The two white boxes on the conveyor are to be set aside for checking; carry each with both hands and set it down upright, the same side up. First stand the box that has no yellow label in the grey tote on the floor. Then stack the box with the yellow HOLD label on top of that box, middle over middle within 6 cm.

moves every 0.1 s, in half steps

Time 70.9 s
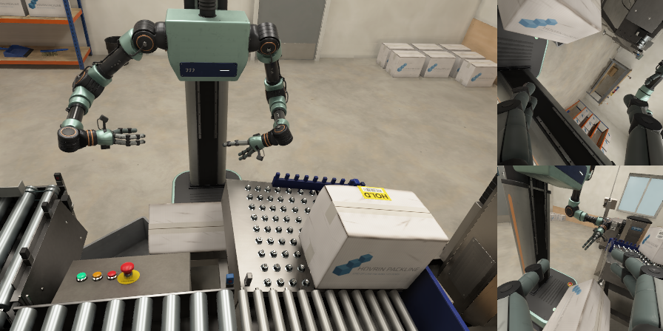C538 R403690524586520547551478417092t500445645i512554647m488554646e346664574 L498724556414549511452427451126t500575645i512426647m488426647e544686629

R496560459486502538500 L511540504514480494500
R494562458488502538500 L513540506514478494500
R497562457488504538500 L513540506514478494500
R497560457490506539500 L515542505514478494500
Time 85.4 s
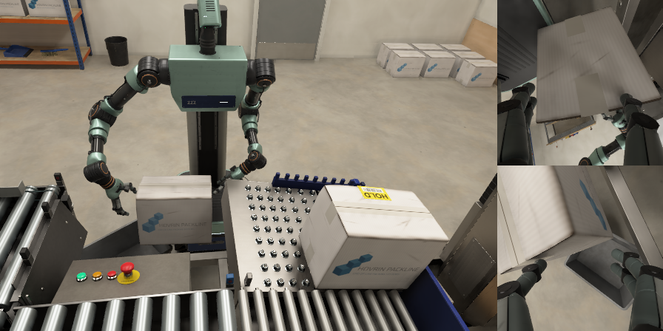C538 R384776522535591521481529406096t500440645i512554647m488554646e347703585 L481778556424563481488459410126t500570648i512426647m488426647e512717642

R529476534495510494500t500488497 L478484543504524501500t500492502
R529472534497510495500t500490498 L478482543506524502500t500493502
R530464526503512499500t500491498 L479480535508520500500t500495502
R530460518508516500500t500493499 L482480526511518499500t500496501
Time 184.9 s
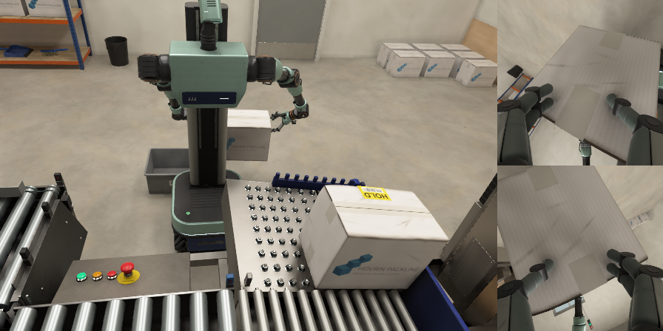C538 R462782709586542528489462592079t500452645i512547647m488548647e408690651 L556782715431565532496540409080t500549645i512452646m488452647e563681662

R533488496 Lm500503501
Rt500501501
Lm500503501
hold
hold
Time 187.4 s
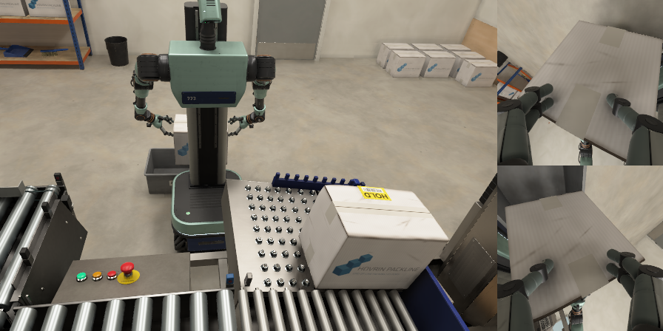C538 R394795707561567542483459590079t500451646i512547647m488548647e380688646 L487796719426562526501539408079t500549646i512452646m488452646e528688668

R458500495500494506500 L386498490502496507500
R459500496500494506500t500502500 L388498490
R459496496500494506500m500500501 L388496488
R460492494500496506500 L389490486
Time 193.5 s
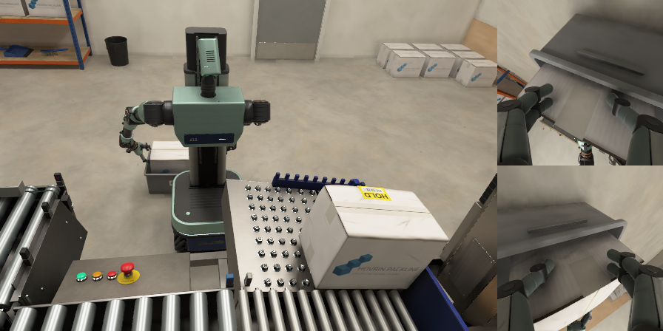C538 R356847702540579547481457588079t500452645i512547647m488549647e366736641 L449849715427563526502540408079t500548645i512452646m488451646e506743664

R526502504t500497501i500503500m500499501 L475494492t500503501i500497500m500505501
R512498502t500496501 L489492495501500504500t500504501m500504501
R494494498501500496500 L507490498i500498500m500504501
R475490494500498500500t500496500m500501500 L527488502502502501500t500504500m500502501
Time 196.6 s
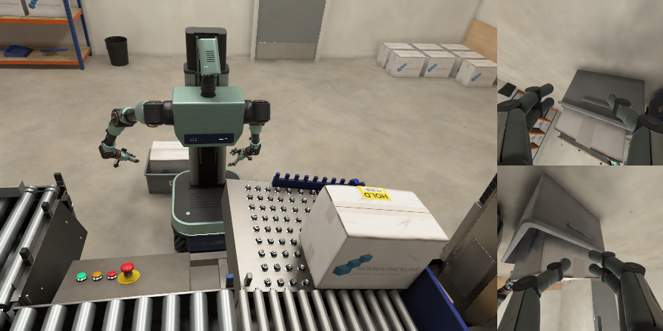C538 R340840680546566559419504558024t500478645i512520646m488520646e353734631 L494857716436568536483532407079t500549645i512453647m488453647e526743667

R501498471489472474500 L559512491496510499500
R501498469487474475500t500499501 L560512489496510499500
R505498470487474475500 L559512487496510499500
R506498473487476475500t500499500 L557512484496512499500
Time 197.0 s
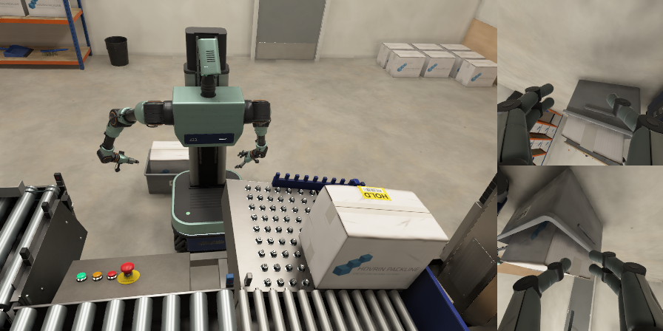C538 R341840674546563562412525539026t500478646i512521646m488521646e351734629 L507860714439570539475530408079t500549645i512453647m488453647e532745665

R507498471487476473500 L558512481494512498500
R507498471487476473500 L559512479494512500500
R509500471487474475500 L558512474494512500500
R511498472487476475500 L557514472494512500500
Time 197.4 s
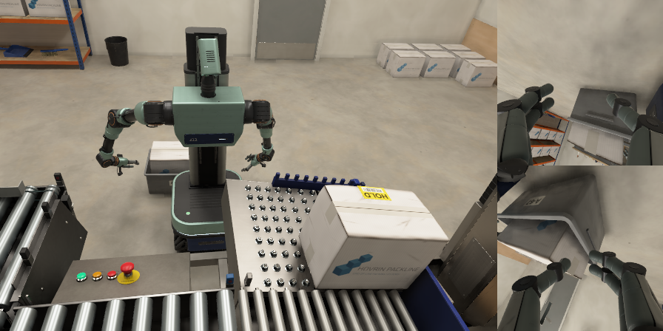C538 R342840668546561565413545520026t500477645i512521646m488521646e350733627 L519863709443572541467526409079t500549645i512453647m488453647e538746663

R511498472486476472500 L560514468492512500500
R513500473484476472500 L559514464492512500500
R515500473485478474500 L558512462492512500500
R515498473485478474500 L559512460492514500500
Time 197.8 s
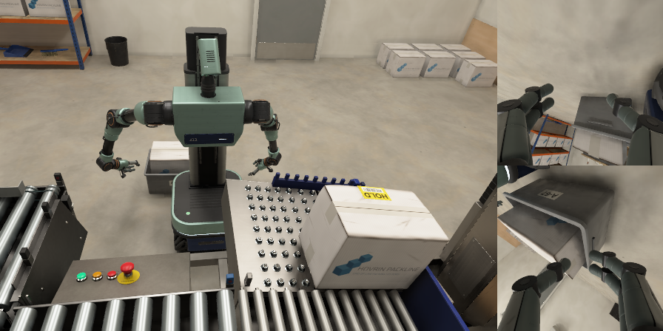C538 R345841662546559566422563499026t500477645i512521646m488521646e349733626 L532866701447574541459520411079t500549645i512453647m488453647e544747661

R515498473485478474500 L559512458492514500500
R516500476483478474500 L560512454492514500500
R518500476483480474500 L559510451492514500500
R518500476482480471500 L562508448490514499500
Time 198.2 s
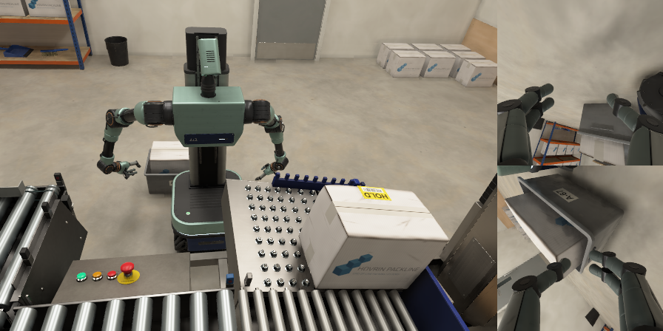C538 R349841657547558566438575479026t500477645i512521646m488521646e348733626 L545869691452577542450515415079t500549645i512453647m488453647e550748658

R520500477482480471500 L563508444490514499500
R521502479481482473500 L563508444490514499500
R525502481481482473500 L565506439490514499500
R527502481479482473500 L566504437490514497500
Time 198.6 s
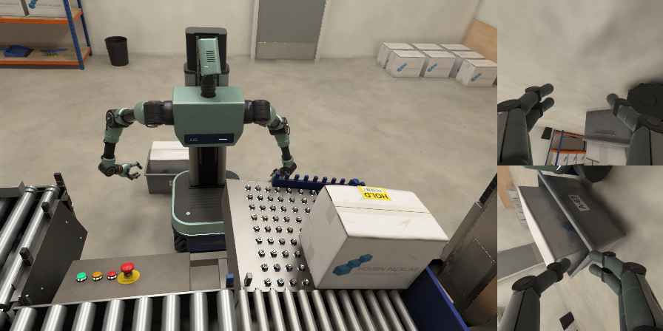C538 R353841653550558565458581460026t500477645i512521646m488521646e348733626 L559870679457581540441509420079t500549645i512453647m488453647e557748654

R528502484479484473500 L566504435489516496500
R529502486480486471500 L570504430489516496500
R531504487480488471500 L571502426489516495500
R532506491477488472500 L572500422488516492500
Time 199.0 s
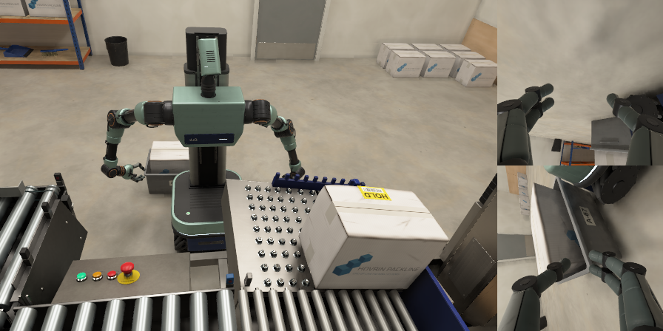C538 R360842650555556561481580444026t500477645i512521646m488521646e350734626 L574871663465585538432505427079t500549645i512453647m488453647e564748649

R535506494477490474500 L574498418486516491500
R539506495477492474500 L574498416486516491500
R539508502477494474500 L570500417487514490500
R543510509476496476500 L570500415487516488500
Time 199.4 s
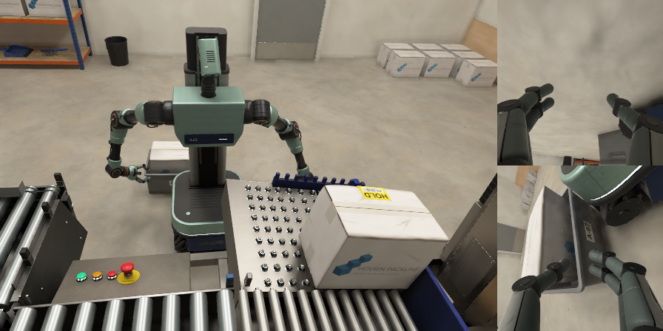C538 R369844650563555555500571429026t500477645i512521646m488521646e353736628 L590871645475591532424503435079t500549645i512453647m488453647e570748644

R549510517477498480500 L566500416485514487500
R552508527476498482500 L565502413483514486500
R560510542475500486500 L563504411482514484500
R564510556474502490500 L557506417484512483500
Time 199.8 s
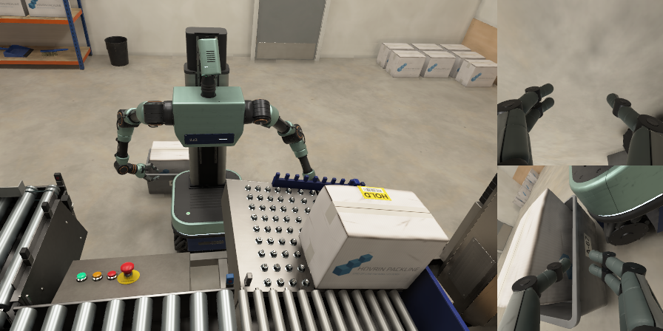C538 R381847656569557545508556417026t500477645i512521646m488521646e358737634 L604872626488597523418504443079t500549645i512453647m488453647e574749638

R558508556479502493500 L546506433486508485500
R543504543486500498500 L531504453489506488500
R522502524494500500500 L516500476
hold
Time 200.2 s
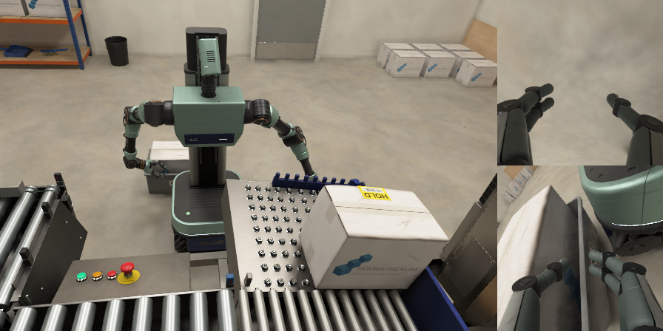C538 R389848664570559539508548413026t500477645i512521646m488521646e365736640 L610873618495598517417506445079t500549645i512453647m488453647e575751634

hold
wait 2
R501500498 L500500500
R501508498e500508500 L500508500e500510500
R500520500e499520502 L498522499e500522500
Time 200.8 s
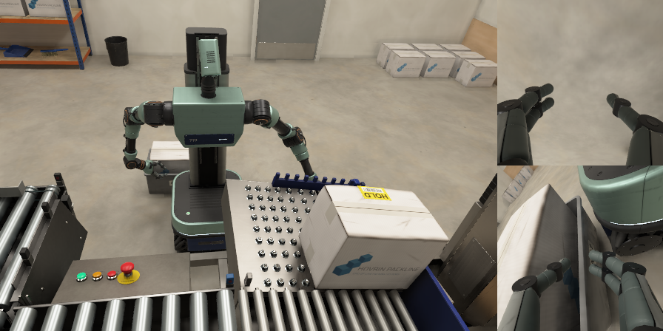C538 R389849664570559539508548413026t500477645i512521646m488521646e365736640 L610874618495598517417506445079t500549645i512453647m488453647e575751634

R500528500e499528502 L498528499e499528502
R500520500e499520502 L500520500e502520501
hold
hold
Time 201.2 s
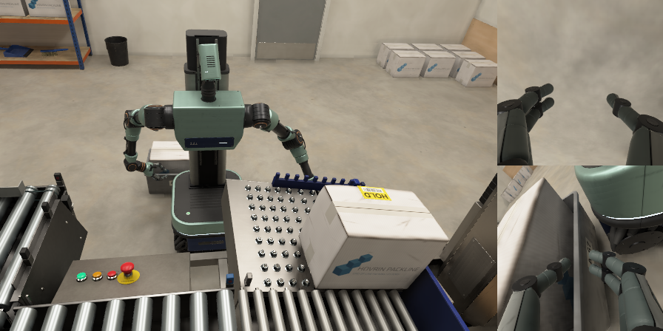C538 R389853664570559539508548413026t500477645i512521646m488521646e365741641 L610878618495598517417506445079t500549645i512453647m488453647e575756634

L500498500
hold
hold
R504514508
R507530517
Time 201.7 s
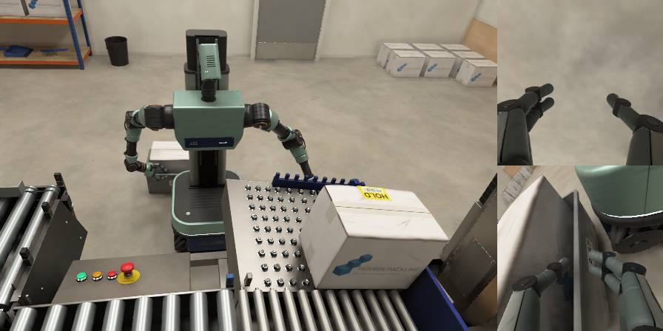C538 R389855665571559539508548413026t500477645i512521646m488521646e366742640 L610878618495598517417506445079t500549645i512453647m488453647e575756634

R511540520
R511542518
R510536514
R508526509
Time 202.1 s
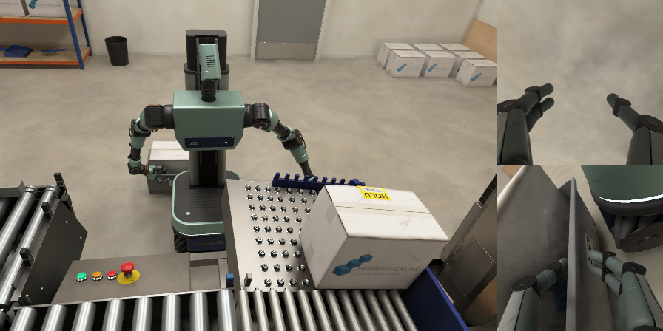C538 R391863669571559539508548413026t500477645i512521646m488521646e372752636 L610878618495598517417506445079t500549645i512453647m488453647e575756634

R503514505
hold
hold
Rt500504500i500497500m500497500
Rt500505500i500496500m500496500
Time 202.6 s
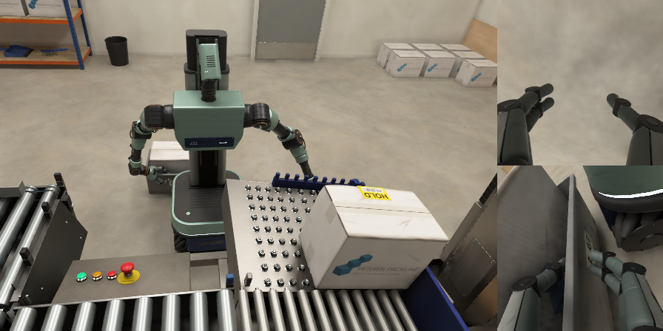C538 R392864669571559539508548413026t500478645i512521646m488520646e373754635 L610878618495598517417506445079t500549645i512453647m488453647e575756634

R500498500
Rt500505500i500496500m500496500
Rt500505500i500496500m500496500
Ri500496500m500496500
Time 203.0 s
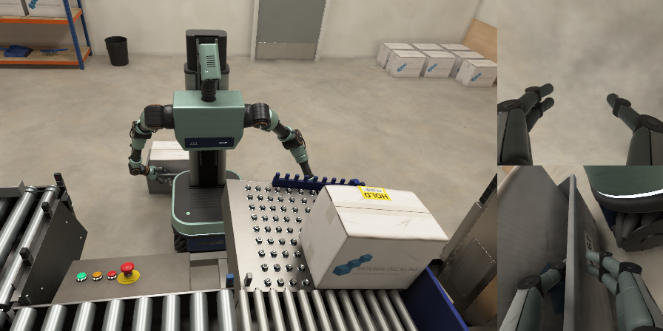C538 R392864669570559539508548413015t500483646i512516646m488516646e373754635 L610878618495598517417506445079t500549645i512453647m488453647e575756634

Rt500499500i500496500m500496500
Ri500496500m500496500
R501500498i500496500m500496500
Ri500496500m500496500
Ri500496500m500496500
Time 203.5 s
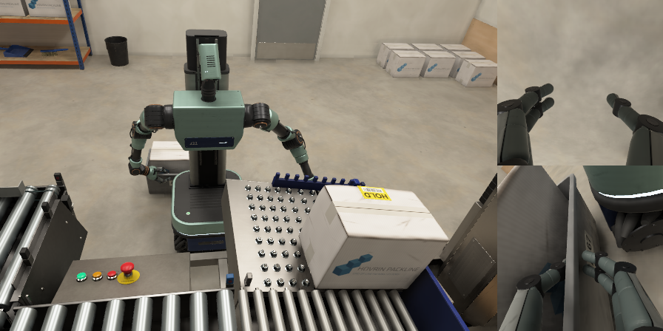C538 R392864669570559539508548413011t500482646i512510646m488510646e373754635 L610878618495598517417506445079t500549645i512453647m488453647e575756634

Ri500496500m500496500
Ri500496500m500496500
Rt500502500i500500499m500500499
Rt500512496i500494497m500493497
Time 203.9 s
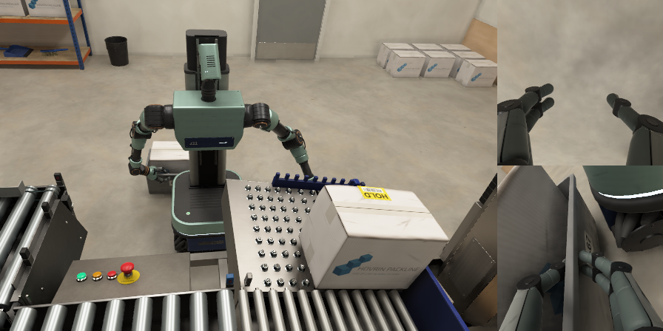C538 R392864669570559539508548413008t500482646i512507646m488508646e373754635 L610878618495598517417506445079t500549645i512453647m488453647e575756634

Rt500521490i500487493m500486493
Rt500526486i500482491m500480490
Ri500486492m500480489
Rt500525487i500487493m500479489
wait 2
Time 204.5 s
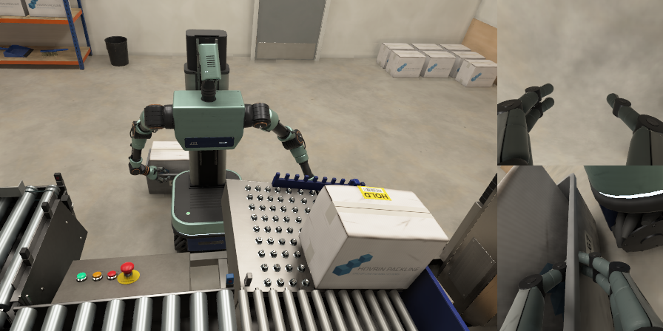C538 R392864669570560539508548412001t500486645i512501644m488507646e373754635 L610878618495598517417506445079t500549645i512453647m488453647e575756634

R496498507501498504500
R492498518501498509500
R486498540502496515500
R477496562501494523500t500522488m500476488
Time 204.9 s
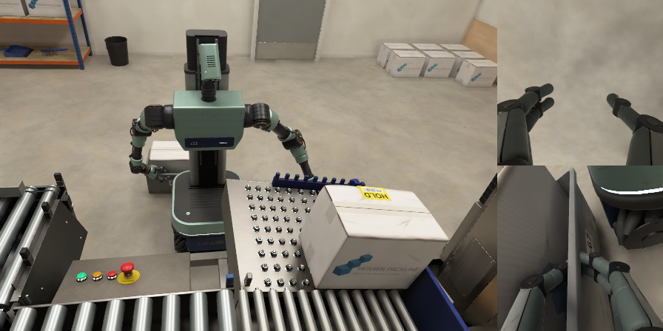C538 R391864671566564539507546412000t500488644i512501644m488510646e373751638 L610878618495598517417506445079t500549645i512453647m488453647e575756634

R469498572502494528500
R466498569504498526500m500474486
R459498563504500526500
R454498559504502526500
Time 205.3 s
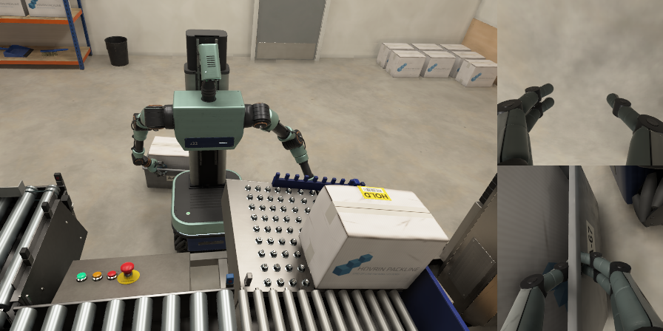C538 R384864683553575539499547412000t500488644i512502643m488509647e374746643 L610878618495598517417506445079t500549645i512453647m488453647e575756634

R447498555506504527500
R443498547506504527500
R439498540507502525500
R433498534507502525500i500485493m500477487
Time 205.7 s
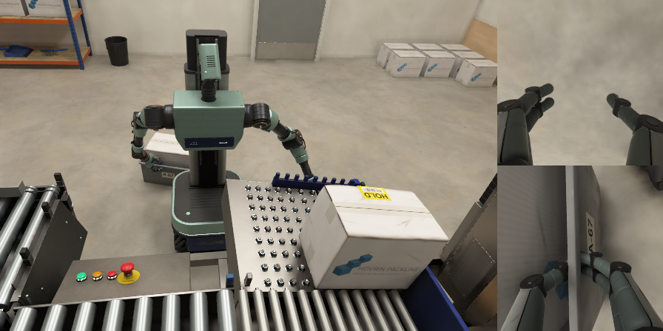C538 R374864692541583538488547412000t500488644i512503644m488507646e373745643 L610878618495598517417506445079t500549645i512453647m488453647e575756634

R431498527509502524500
R427498519509502524500
R427498511509502524500m500480489
R425498506510504522500
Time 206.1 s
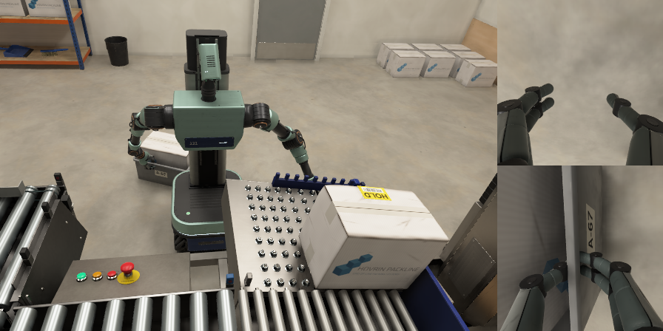C538 R361864696529587540478546414000t500487645i512503644m488505645e371745642 L610878618495598517417506445079t500549645i512453647m488453647e575756634

R427498498511504520500
R426498489511502520500
R428500482511500520500m500483491
R430500476511498520500
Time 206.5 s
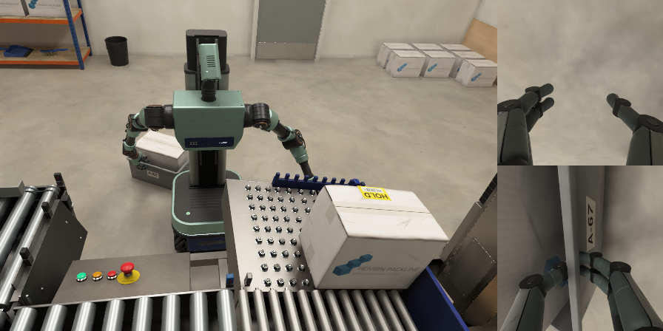C538 R348864694519588543469547417000t500486645i512502644m488503644e368746639 L610878618495598517417506445079t500549645i512453647m488453647e575756634

R439500475510496516500t500524487m500485492
R449500476508496513500
R460500479507496511500m500487493
R472500483506496506500
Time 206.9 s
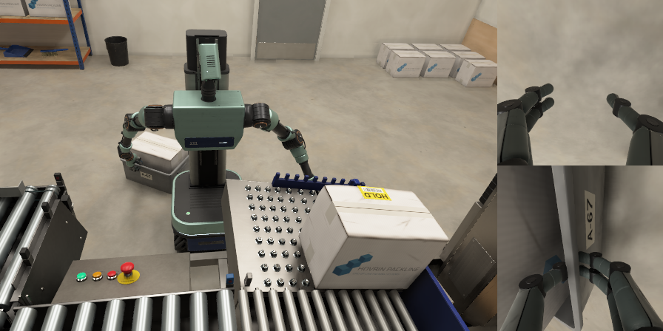C538 R339864690511588546466547418000t500485645i512502644m488502644e365744638 L610878618495598517417506445079t500549645i512453647m488453647e575756634

R482500490505496504500
hold
hold
R483500486
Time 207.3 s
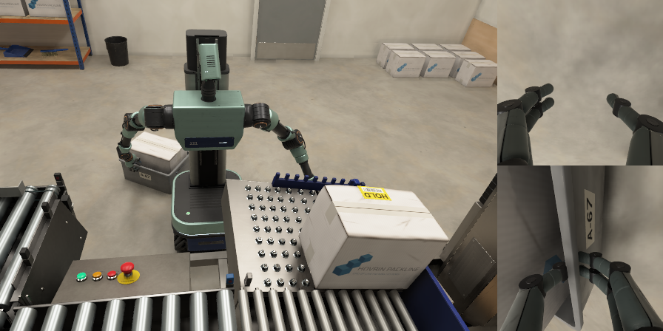C538 R338864689510588546466547418000t500485645i512502644m488502644e364744638 L610878618495598517417506445079t500549645i512453647m488453647e575756634

R475500473504500501500
R461500450
R454500433
R452500420502496501500t500525486m500488494
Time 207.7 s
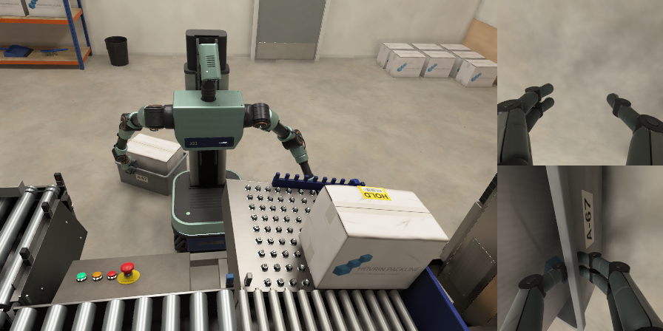C538 R332864681510588546466546418000t500485645i512501644m488502644e360743635 L610878618495598517417506445079t500549645i512453647m488453647e575756634

R458500420503494499500
R465500416503490499500
R469500413502490501500
R474500410502488501500
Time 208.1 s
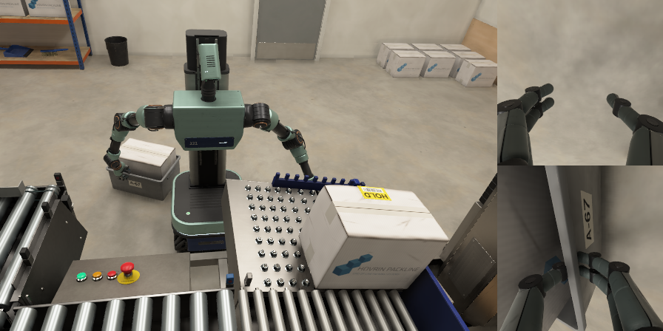C538 R325864665507589546471546416000t500485645i512501644m488502644e354740631 L610878618495598517417506445079t500549645i512453647m488453647e575756634

R478500409502488501500
R485500407503488499500
R491500409503486499500
R497500409502486501500t500526486m500489495
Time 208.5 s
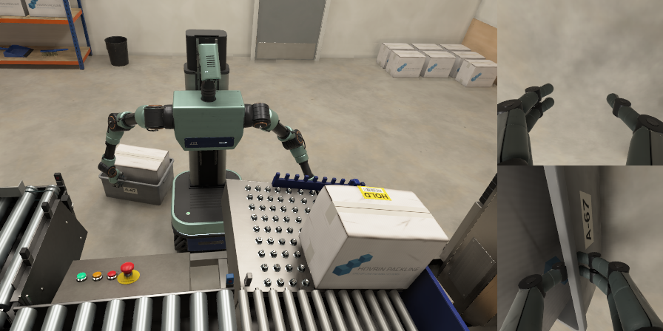C538 R322864647503589546480546413000t500485645i512501644m488502644e349738626 L610878618495598517417506445079t500549645i512453647m488453647e575756634

R501500408500486500500
R508500408501486498500
R510500407503484499500
R515500406503484499500
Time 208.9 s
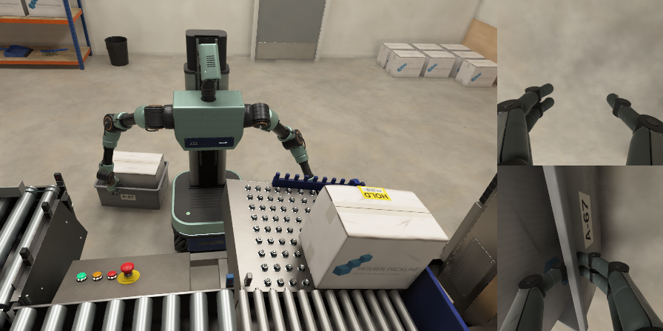C538 R323864630498589546491545411000t500485645i512501644m488502644e346737622 L610878618495598517417506445079t500549645i512453647m488453647e575756634

R518500409502484501500
R522500408500484500500
R524500409500484500500
R526500410503486499500
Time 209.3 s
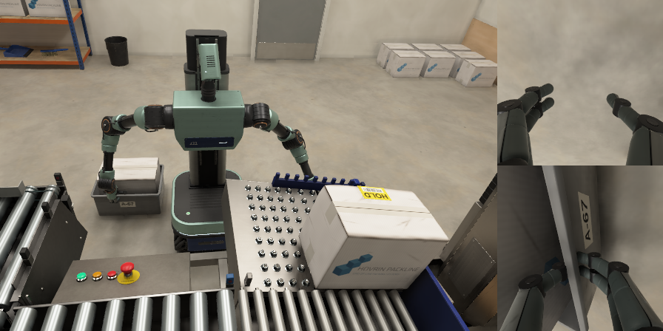C538 R327864613493589544502544410000t500485645i512500644m488502644e344739618 L610878618495598517417506445079t500549645i512453647m488453647e575756634

R528500410503486499500
R528500410500486500500
R527500414500486500500
R522502423502490501500
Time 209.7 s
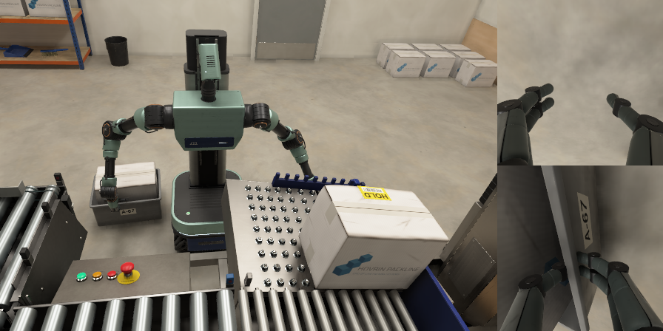C538 R333864596488590543512544411000t500485645i512500643m488502644e346745614 L610878618495598517417506445079t500549645i512453647m488453647e575756634

R518502434502492501500t500527485m500490496
R513500452500494500500
R509500463
hold
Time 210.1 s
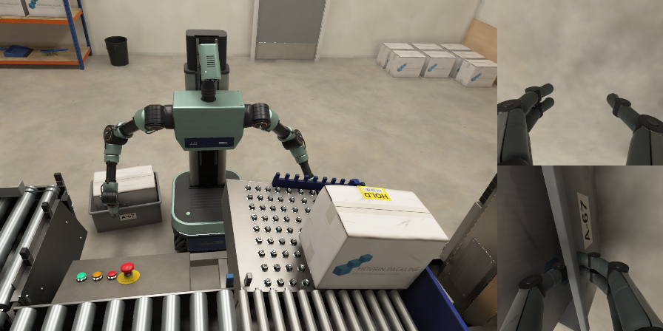C538 R335864587486590542517544412000t500485645i512500643m488502644e347749611 L610878618495598517417506445079t500549645i512453647m488453647e575756634

hold
hold
R500500500500500500500
hold
